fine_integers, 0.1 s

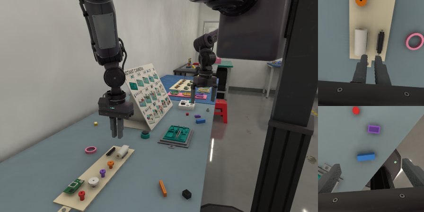R 279 -172 116, 0 0 -100, -52 -86 0, 110. L 375 317 76, 0 -1 -100, 94 34 0, 13. Base. Camera -124 741 391, 57 -76 -31, -80 -61 3
27886,-17244,11603,-30261,8391,29,11000,37519,31701,7555,17974,25709,-84,1257,0,0,0

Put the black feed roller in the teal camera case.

27884,-17260,11598,-30257,8391,38,11000,38734,33963,6465,17966,25723,-17,1258,6,-4,-1
